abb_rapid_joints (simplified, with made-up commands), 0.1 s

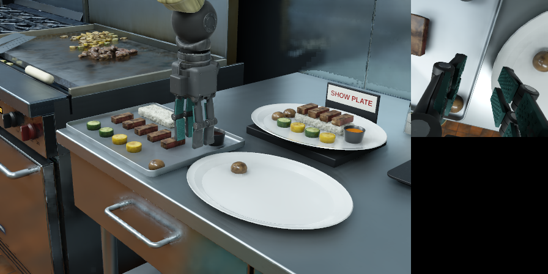R joints 114 16 9 81 -25 -36 7, 853 -318 69, 1 0 -100, 4 -100 0, 44. Torso joints 845. Camera 242 -1113 458, 58 72 -37, 78 -62 2
MoveAbsJ [114.5,15.6,8.7,80.7,-24.7,-35.6,7.2], v10, fine, tool0;
g_MoveTo 43.8;
Set_torso [845.2];

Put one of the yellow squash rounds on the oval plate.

MoveAbsJ [116.3,12.0,8.6,86.1,-24.4,-32.4,11.4], v400, fine, tool0;
